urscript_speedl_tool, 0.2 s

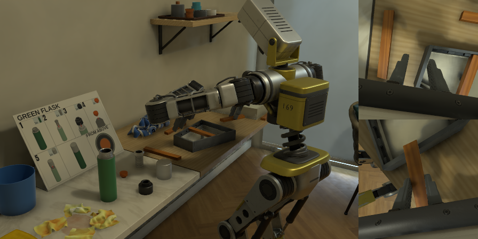R 276 618 1794, -35 91 -20, -49 0 87, 25. L -2 601 1587, -33 91 25, 60 0 80, 36. Base. Camera 1491, 0 34 94, 100 0 0

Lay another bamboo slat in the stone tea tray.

speedl(in_tool([0.125, -0.018, 0.047, -0.30, -0.01, 0.69]), a=5) # right
rq_move(255) # right
speedl(in_tool([0.030, -0.226, 0.059, 0.06, -0.01, -0.17]), a=5) # left
rq_move(172) # left
set_base([0.000, 0.000, 0.00])
